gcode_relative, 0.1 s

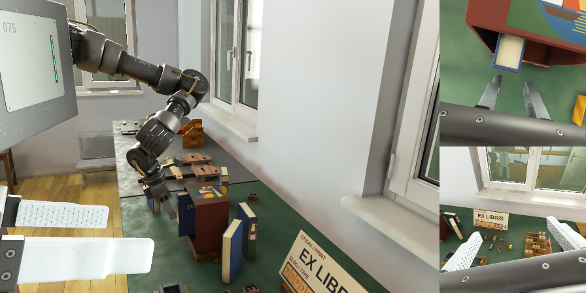R 410 -427 469, 84 46 -30, 53 -81 24, 110. L 358 232 125, 34 11 -94, 32 -95 0, 38. Camera 494 -650 611, 1 96 -29, 100 -1 2

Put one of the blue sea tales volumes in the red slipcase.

T1 G91 G1 X-0.1 Y-0.1 Z0.0
T2 G91 G1 X7.3 Y1.4 Z-0.3 A0.4 B-0.6 C-0.2 S38.0
